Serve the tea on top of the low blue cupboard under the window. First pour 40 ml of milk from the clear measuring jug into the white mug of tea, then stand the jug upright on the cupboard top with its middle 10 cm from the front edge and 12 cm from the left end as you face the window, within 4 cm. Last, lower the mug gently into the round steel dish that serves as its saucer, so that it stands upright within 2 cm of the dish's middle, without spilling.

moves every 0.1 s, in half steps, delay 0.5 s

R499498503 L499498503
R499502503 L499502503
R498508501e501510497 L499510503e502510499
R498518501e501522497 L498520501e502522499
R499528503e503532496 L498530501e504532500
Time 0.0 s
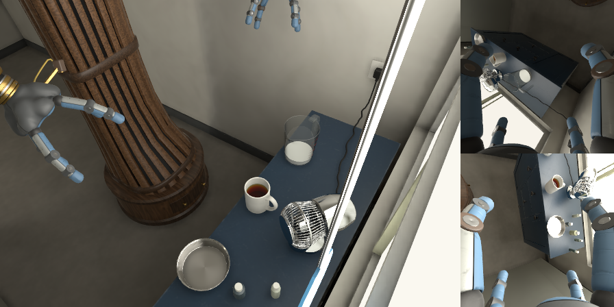C549 R407635379555583501509496400196t500390679i609500679m500609679r391500679e289614435 L532643523486584448447538576195t500610679i610500679m500390679r390500679e467626619

R499538503e501538497 L499538503e503538501
R499546503e503544501 L499546503e499542498
R498550501e502544504 L499550503e496544497
R496544502e503542501 L496544502e499542498
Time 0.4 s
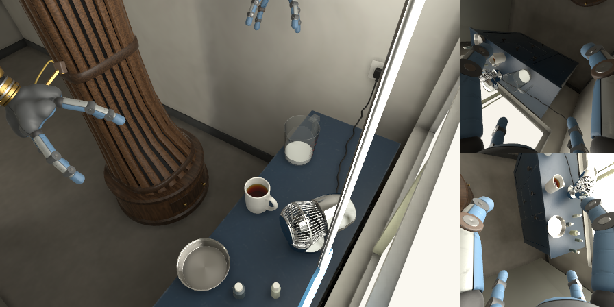C549 R407637378555583501509496400196t500390679i609500679m500609679r391500679e289615435 L532645524486584448447538576195t500610679i610500679m500390679r390500679e467627619

R497538504e501540497 L498538501e503540501
R499538503e503540496 L499538503e504538500
R501540502e503540496 L499540503e502540499
R499540503e503540496 L499542503e502540499
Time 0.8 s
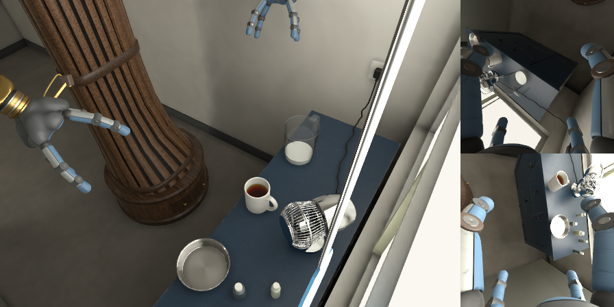C549 R408646379555583501509496400196t500390679i609500679m500609679r391500679e290623435 L532654523486584448447538576195t500610679i610500679m500390679r390500679e467636619

R499538503e501540497 L499538503e504540500
R499538503e501540497 L499538503e504540500
R499540503e501540497 L498540501e502540499
R498538501e503540496 L498538501e502540499
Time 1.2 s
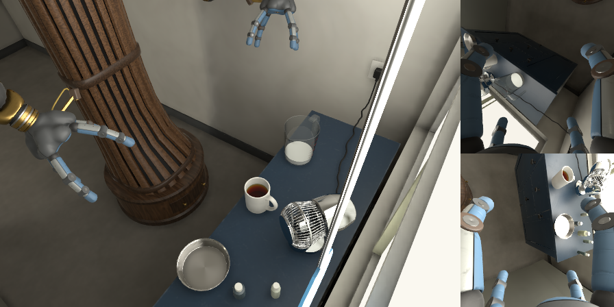C549 R407656378555583501509496400196t500390679i609500679m500609679r391500679e290632435 L532664523486584448447538576195t500610679i610500679m500390679r390500679e467645619

R498538501e503540496 L499538503e503538501
R499538503e501540497 L499540503e503538501
R499538503e501540497 L499540503e502540499
R499540503e502540499 L498540501e502540499
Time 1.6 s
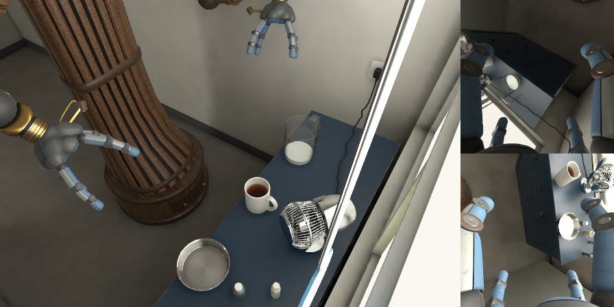C549 R407665379555583501509496400196t500390679i609500679m500609679r391500679e289641435 L532673524486584448447538576195t500610679i610500679m500390679r390500679e467654619

R499538503e503540496 L498536501e504538498
R498538501e503540496 L499538503e504538498
R498536501e503540496 L499538503e503538501
R499536503e501540497 L498538501e503538501
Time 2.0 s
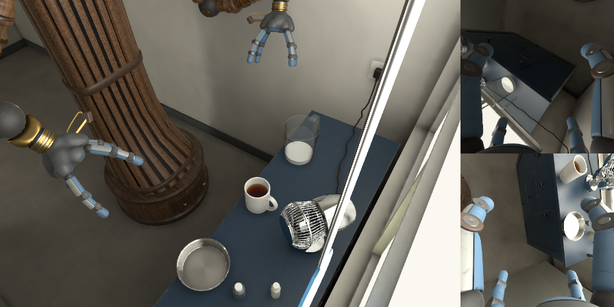C549 R407674379555583501509496400196t500390679i609500679m500609679r391500679e290650435 L532682524486584448447538576195t500610679i610500679m500390679r390500679e467663619

R499532503e502538495 L498534501e504538500
R499526503e500534491 L499526503e509534500
R499516503e501522493 L499514503e507522501
R498504501
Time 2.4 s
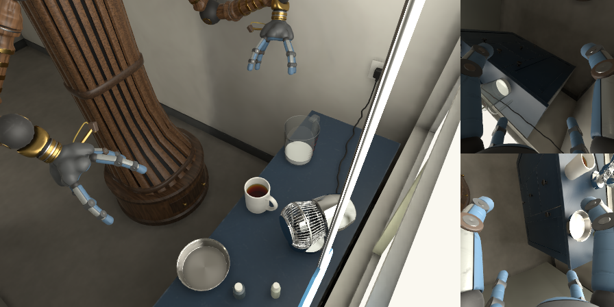C549 R407683378555583501509496400196t500390679i609500679m500609679r391500679e290659435 L532691524486584448447538576195t500610679i610500679m500390679r390500679e467672619

hold
hold
hold
L500500500498500501500t500499500i499500500m500501500r501500500
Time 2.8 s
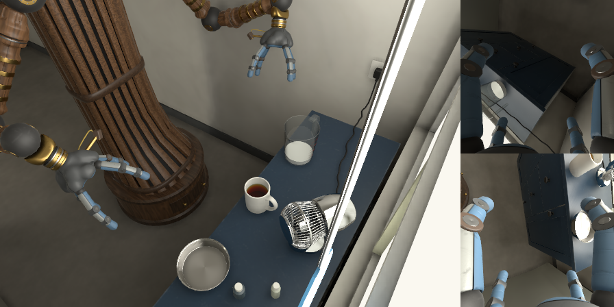C549 R407690379555583501509496400196t500390679i609500679m500609679r391500679e289668435 L532698524486584448447538576195t500610679i610500679m500390679r390500679e467680619

L504500489493500503500t500494500i494500500m500506500r506500500
L506500475488500508500t500488500i488500500m500512500r512500500
L512496455479502512500t500489500i488500500m500512500r512500500
L517492434474502515500t500498501i498500501m500502501r502500501
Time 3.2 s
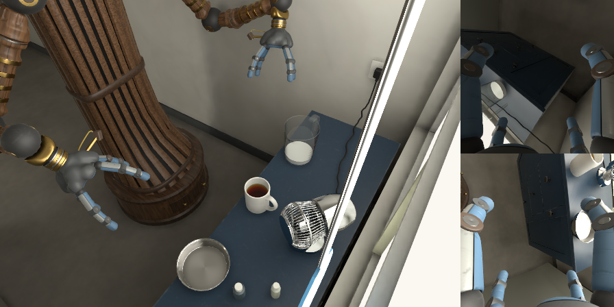C549 R407690379555583501509496400196t500390679i609500679m500609679r391500679e289669434 L532698524486584448447538576195t500610679i610500679m500390679r390500679e468681619

L521484419472504511500t500493502i487500503m500513503r513500503
L522476412476506505500t500502500i498500500m500502500r502500500
L521466410481508498500t500499499i499500499m500501499r501500499e549474468
L520460408488508488500t500502499i504500499m500496499r496500499e553468468
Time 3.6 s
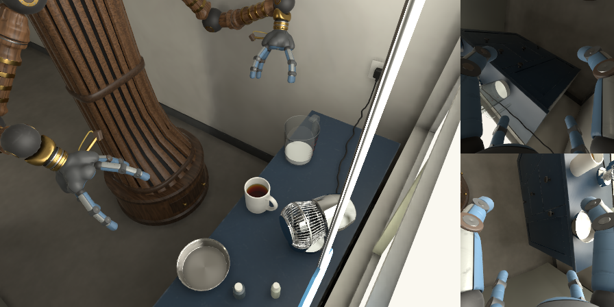C549 R407690379555583501509496400196t500390679i609500679m500609679r391500679e289669434 L533698519482580443445540573182t500601679i601500679m500399679r399500679e468681618

L519454411495508480500t500490501i488500501m500512501r512500501e559464465
L518452412500510476500t500498499i500500499m500500499r500500499e561458462
L518450416506510471500t500494500i494500500m500506500r506500500
L517450419509510469500t500504498i507500498m500493498r493500498
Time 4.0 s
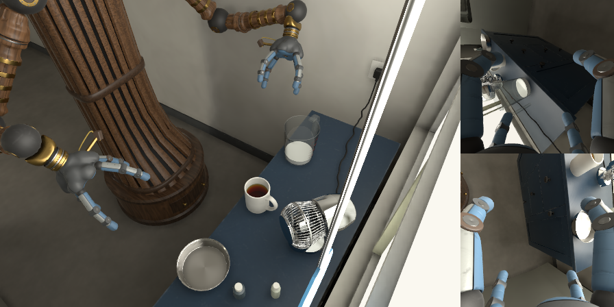C549 R407690379555584501509496400196t500390679i609500679m500609679r391500679e289669434 L537694500473567431445548568170t500597680i593500681m500407681r407500681e476679610

L515452424511510468500t500502500i505500499m500495499
L514456431513512467500r495500499
L513460434516512468500t500501500
L513466434517510470500
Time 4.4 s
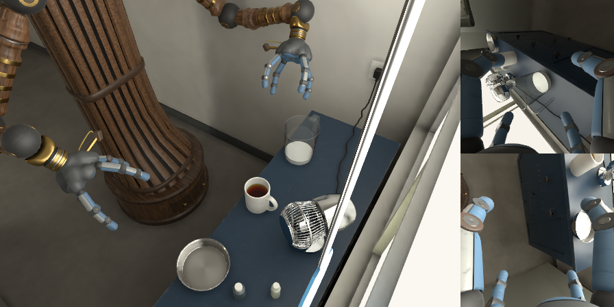C549 R407690379555584501509496400196t500390679i609500679m500609679r391500679e289669434 L542684480477569431458557571163t500593680i590500680m500410680r410500680e489670603

L513474430517510472500e545428432
L515482429517508476500e538430426
L512494441512504483500e521452437
L508504461505502491500
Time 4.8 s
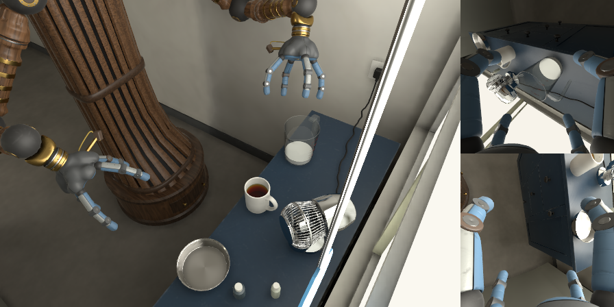C549 R407690378555584501509496400196t500390679i609500679m500609679r391500679e289669434 L545675464488579440479557579171t500595679i595500679m500405679r405500679e502657592

L505504482
hold
hold
hold
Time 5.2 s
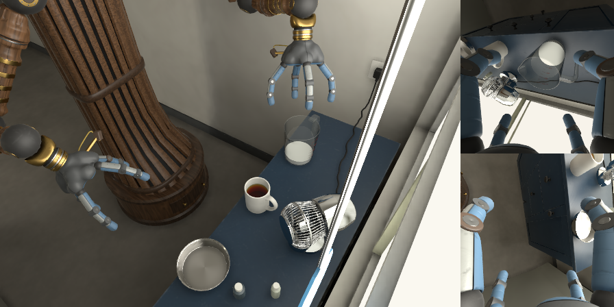C549 R407690378555583501509496400196t500390679i609500679m500609679r391500679e289669435 L549671448500588452495548587171t500595679i596500679m500404679r405500679e512642577

hold
hold
L498498505
L499498507
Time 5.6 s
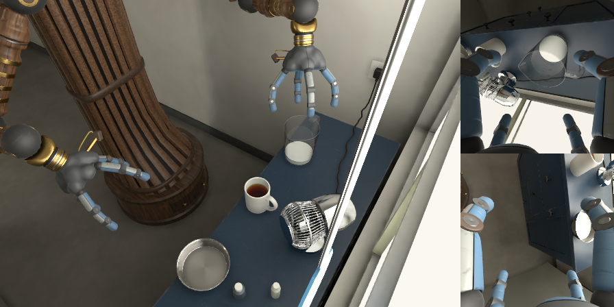C549 R407690378555583501509496400196t500390679i609500679m500609679r391500679e289669435 L549672444502588453496547588171t500595679i596500679m500404679r405500679e513639571

hold
hold
hold
L498508496t500494500i495500500m500505500r505500500
L498522492
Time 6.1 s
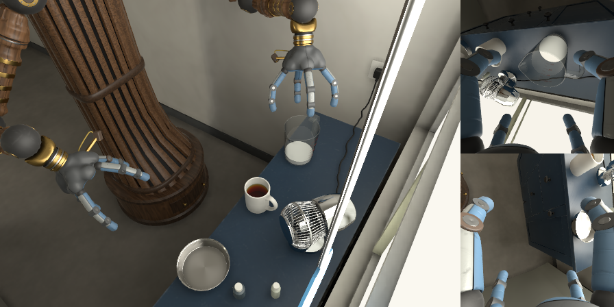C549 R407690378555583501509496400196t500390679i609500679m500609679r391500679e289669435 L549672445502588452496548588171t500595679i596500679m500404679r405500679e513639572

L497544488502500499500i495500500m500505500r505500500
L498564486i496500500m500504500r503500500
L498580487t500499500
L498588492t500501501i496500501m500504501r505500501e482530491
L498586496t500495501i489500501m500511501r512500501e483528493
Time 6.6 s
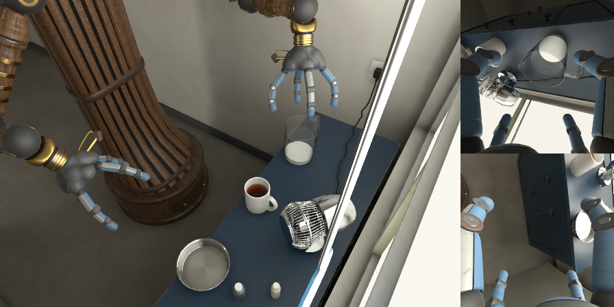C549 R407690378555583501509496400196t500390679i609500679m500609679r391500679e289669435 L549672444502588452496548588170t500594679i595500679m500405679r405500679e512640572

L500572500t500497500i497500500m500503500r503500500e483524493
L498552501t500496499i497500499m500503499r504500499
L499532503t500498499i499500499m500501499
L497514504t500497500
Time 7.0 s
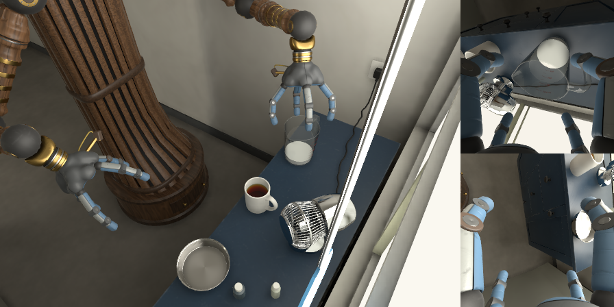C549 R407690378555583501509496400196t500390679i609500679m500609679r391500679e289669435 L549686441502588453497547588159t500589679i589500679m500411679r410500679e509644569

Lt500499500i499500500m500501500r501500500
Lt500496500i494500500m500506500r506500500
Lt500497500i497500500m500503500r504500500
Lt500495500i495500500m500505500r506500500
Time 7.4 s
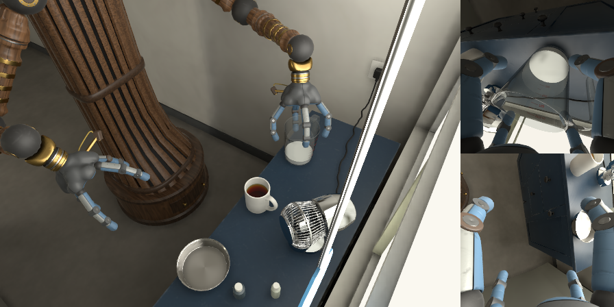C549 R407690378555583501509496400196t500390679i609500679m500609679r391500679e289669435 L549702440502588453497547588150t500586679i583500679m500417679r417500679e506650568

Lt500496500i495500500m500501500r506500500
Li495500500
Lt500497500i495500500r505500500
Lt500497500i495500500r505500500
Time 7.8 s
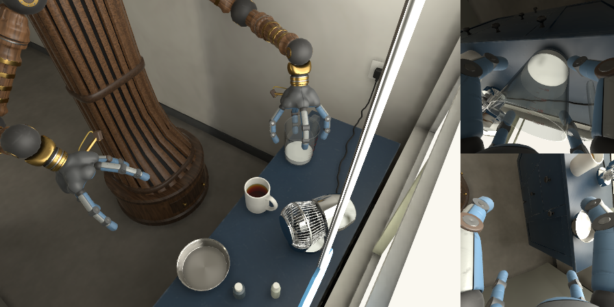C549 R407690378555583501509496400196t500390679i609500679m500609679r391500679e289669435 L549704440502588453497547588142t500582679i580500679m500420679r421500679e505651568

Lt500496500i495500500r505500500
Lt500495500i495500500r505500500
Lt500495500i495500500r505500500
Lt500495500i495500500r505500500
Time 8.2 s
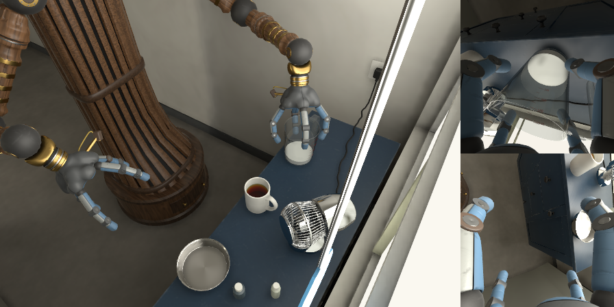C549 R407690378555583501509496400196t500390679i609500679m500609679r391500679e289669435 L549704440502588453497547588137t500578679i574500679m500421679r427500678e505651568

Lt500495500i495500500r500500501
Lt500495500i495500500
Lt500501500i495500500r499500500
Lt500501500i495500500
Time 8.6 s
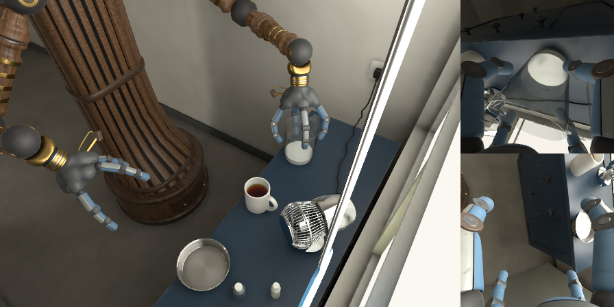C549 R407690378555583501509496400196t500390679i609500679m500609679r391500679e289669435 L549704440502588453497547588132t500573679i569500679m500421679r432500679e505651568

Lt500499500i499500500m500502500r502500499
Lt500492499i492500499m500511500r510500499
Lt500486498i484500497m500520499r519500497
Lt500483497i478500495m500524498r524500496
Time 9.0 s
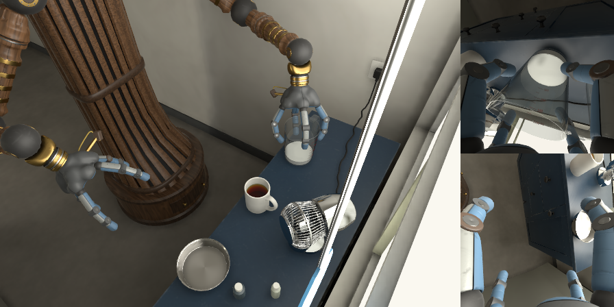C549 R407690378555583501509496400196t500390679i609500679m500609679r391500679e289669435 L549704440502588453497547588129t500569679i564500679m500421679r432500679e505651568

hold
Lm500521499
Lt500485498m500520499
hold
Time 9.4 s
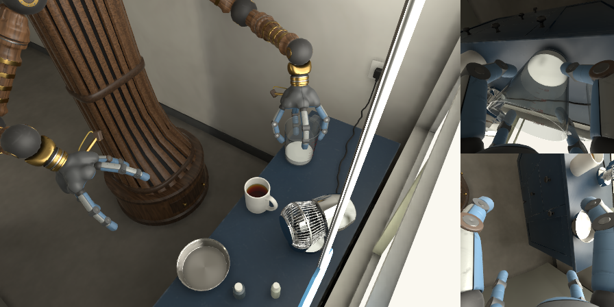C549 R407690378555583501509496400196t500390679i609500679m500609679r391500679e289669435 L549704440502588453497547588126t500568679i562500679m500423678r434500679e505651568

hold
L499490503
L498478501
L496460495501502497500
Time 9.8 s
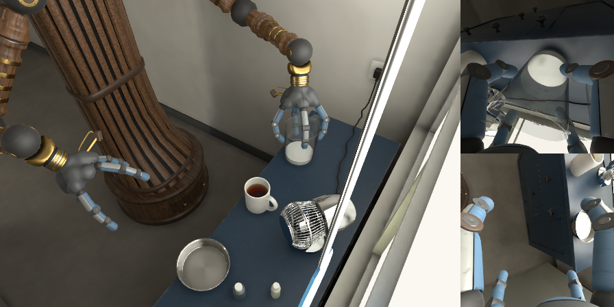C549 R407690378555583501509496400196t500390679i609500679m500609679r391500679e289669435 L549704440502588453497547588123t500567678i561501678m500425678r434500679e505651568

L491448486504504494500
L486446476509506487500
L483454468515510480500
L480464463517512476500
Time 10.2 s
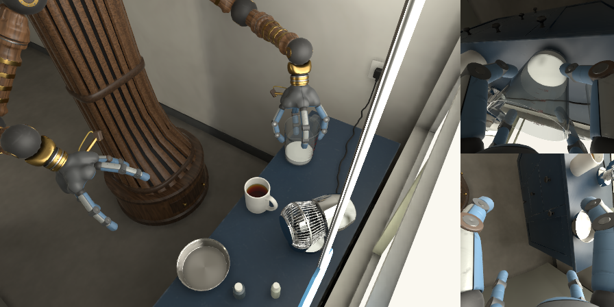C549 R407690378555583501509496400196t500390679i609500679m500609679r391500679e289669435 L549703440502588453496547588122t500567679i561501678m500425678r434500679e505651568

L477474462517512476500e510452442
L477480462517512476500e505454440
L479484461517512476500e498458435
L477488458518512473500m498519499r522501495e491462431
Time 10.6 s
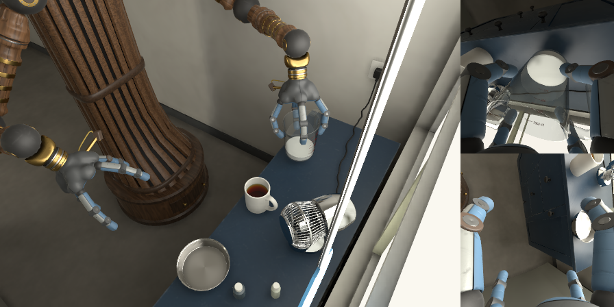C549 R407690378555583501509496400196t500390679i609500679m500609679r391500679e289669435 L547694436507590458503542591122t500567679i561501678m500426678r434500679e508646565

L475490457518512473500e485464427
L476492458517512476500e481466427
L478492459517512476500e477468429
L481496460518514473500e472472432
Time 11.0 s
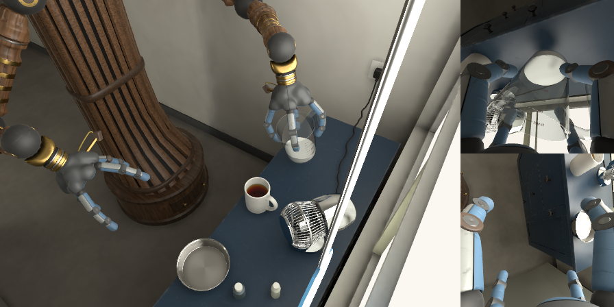C549 R407690378555583501509496400196t500390679i609500679m500609679r391500679e289669435 L543689427520593469519527594122t500567679i561501678m501426678r435500679e509636553

L482498462518514473500e466474430
L484500461517512476500e460478430
L484502461516510477500e456482430
L487504464512510479500e458484436
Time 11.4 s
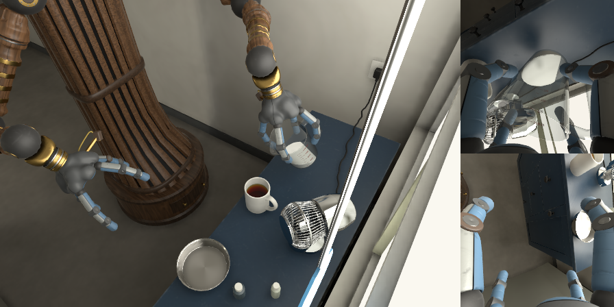C549 R407690378555583501509496400196t500390679i609500679m500609679r391500679e289669435 L538688417536591479531509595122t500567679i561501678m500426678r435501679e507628538

L491506467510508484500
L495508476506504490500
L497506484502502495500
L499502494
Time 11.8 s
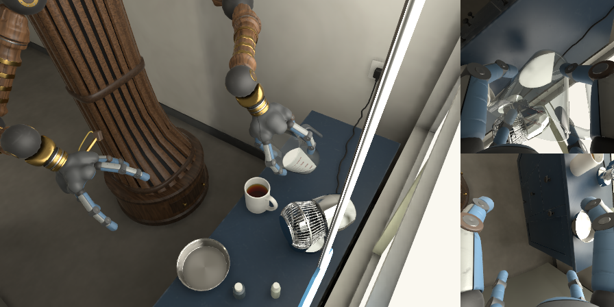C549 R407690378555583501509496400196t500390679i609500679m500609679r391500679e289669435 L535688408551585487540490591121t500567679i561501678m500426678r435500679e500622524

hold
hold
hold
L497496504
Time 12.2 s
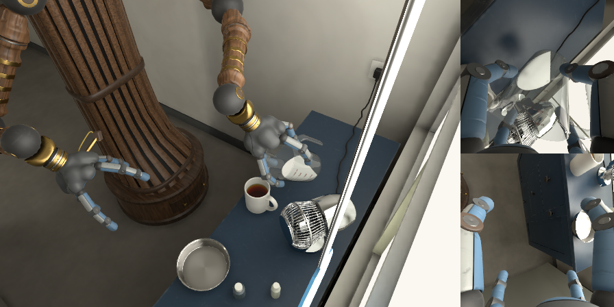C549 R407690378555583501509496400196t500390679i609500679m500609679r391500679e289669435 L534691401559580491543479588121t500567679i561500678m500426678r435500679e491620513

hold
L497496504
hold
hold
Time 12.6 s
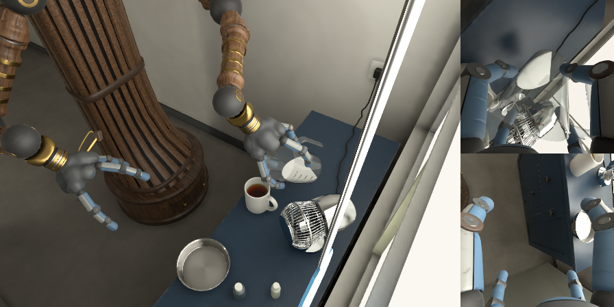C549 R407690378555583501509496400196t500390679i609500679m500609679r391500679e289669435 L534691400559580490543479588121t500567679i561500678m500426678r435500679e490620511

L497494504502500495500
L497492504503500492500i479501496m499519499r522502496
L496492502503500492500
L494494501505500491500
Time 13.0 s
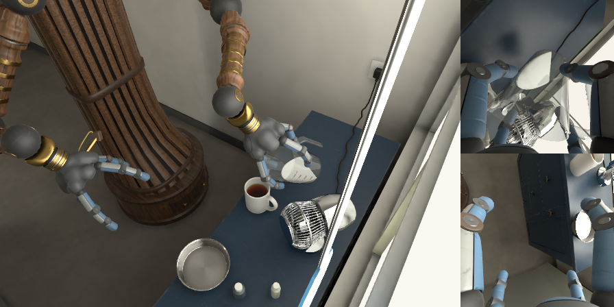C549 R407690378555583501509496400196t500390679i609500679m500609679r391500679e289669435 L533691400559580490543479588121t500567679i561500678m500426678r435500679e490620511

L491496500506500488500
L488498499505500487500
L490500498507500486500
L488500499507500486500
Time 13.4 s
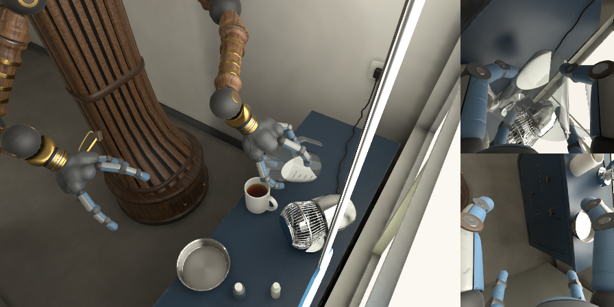C549 R407690378555583501509496400196t500390679i609500679m500609679r391500679e289669435 L533690400562578491542477587121t500567679i561501678m500426678r435501679e489620511

L488498499506500484500
L489496501507500486500
L489492501505500487500
L491490500505500487500
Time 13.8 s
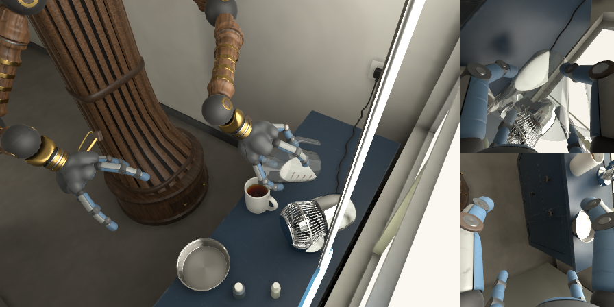C549 R407690378555583501509496400196t500390679i609500679m500609679r391500679e289669435 L532691400568573494540470586121t500567679i561501679m500426678r435501679e486620508

L494490501506500488500
L494490501505500491500
L494492501503500492500
L495492503503500492500
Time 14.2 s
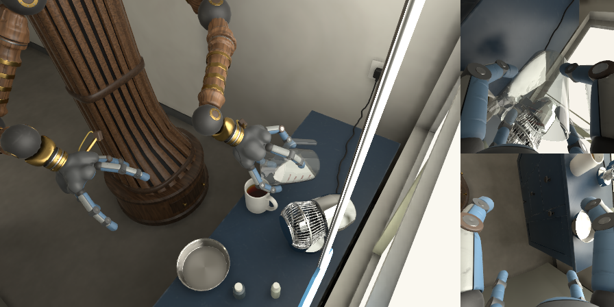C549 R407690378555583501509496400196t500390679i609500679m500609679r391500679e289669435 L530691399575566497537461585121t500567679i561501679m500426678r435501679e481620503

L497492504503500492500
L496494502502500495500
hold
L497496504501500497500
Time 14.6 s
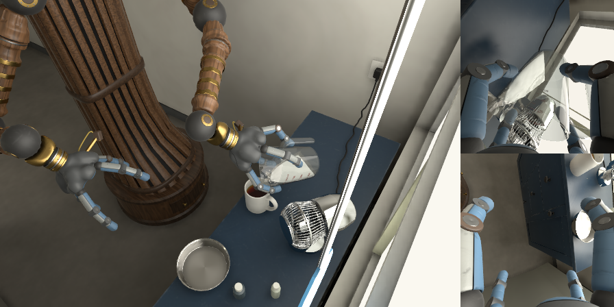C549 R407690378555583501509496400196t500390679i609500679m500609679r391500679e289669435 L529689398580560499534456583121t500567679i561501679m500426678r435501679e477620501

hold
hold
hold
hold
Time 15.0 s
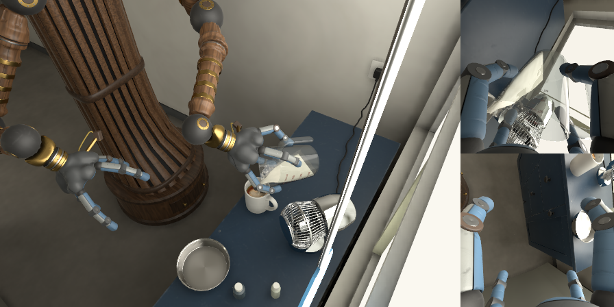C549 R407690378555583501509496400196t500390679i609500679m500609679r391500679e289669435 L528688398582557500532453583121t500567679i561501679m500426678r435501679e475621499

L501496506i479502495
hold
hold
hold
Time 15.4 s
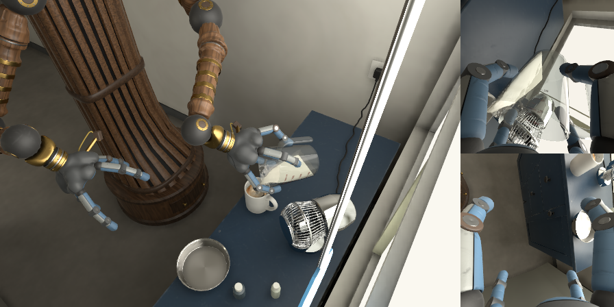C549 R407690378555583501509496400196t500390679i609500679m500609679r391500679e289669435 L528688398583556501531453582121t500567679i561501679m500426678r435501679e474621499

hold
hold
L501498506497500504500
L505502506494500510500
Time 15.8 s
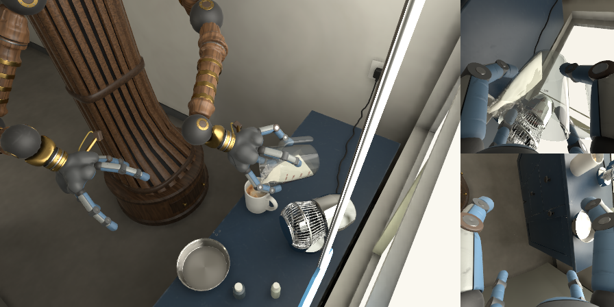C549 R407690378555583501509496400196t500390679i609500679m500609679r391500679e289669435 L529688398583556501531453582121t500567679i561501679m500426678r435501679e475621499

L511506508491500518500
L513506509490500525500
L518498514488500530500
L520492515484498532500e544492537
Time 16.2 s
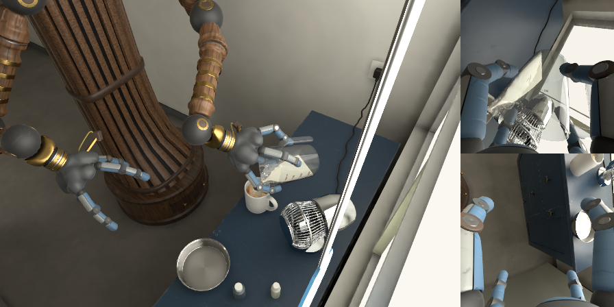C549 R407690378555583501509496400196t500390679i609500679m500609679r391500679e289669435 L529688398583556500531453582121t500567679i561501679m500426678r435501679e474621499

L519490517482494527500r522503495e540492532
L513490518482490522500
L511490523480482518500
L511488528479476517500
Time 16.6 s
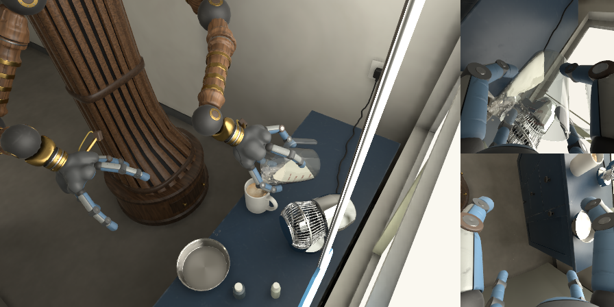C549 R407690378555583501509496400196t500390679i609500679m500609679r391500679e289669435 L531691399573568497538464585121t500567679i561501679m500426678r435501679e481621503

L513488532480476514500
L514490533480476514500
L516490534480476514500
L517490536480474514500
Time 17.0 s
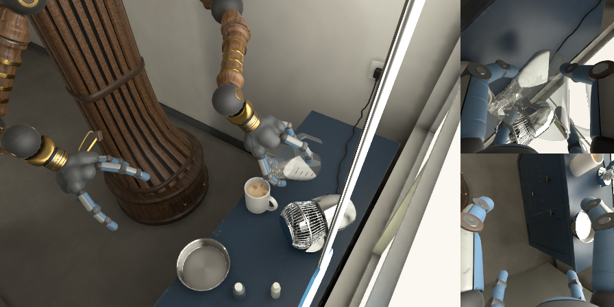C549 R407690378555583501509496400196t500390679i609500679m500609679r391500679e289669435 L534690402558581490538484591121t500567679i561501679m500426678r435501679e491620512

L519492540480474514500
L523492542480476514500
L527494547480476514500e521520548
L530496550480474514500e520520550
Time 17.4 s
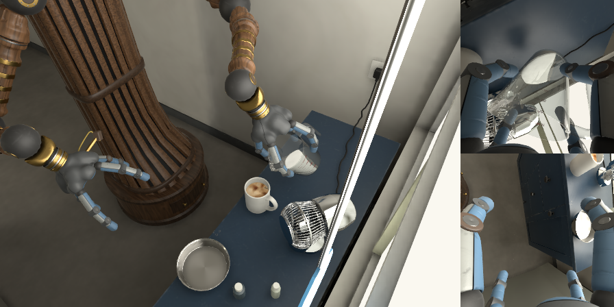C549 R407690378555583501509496400196t500390679i609500679m500609679r391500679e289669435 L537688408550586488520502598121t500567679i560502679m500427678r435501679e497623521

L532498553480474514500e517526554
L536498556480476514500e514530557
L542498564480476514500e511532564
L547502571480476514500e508534567
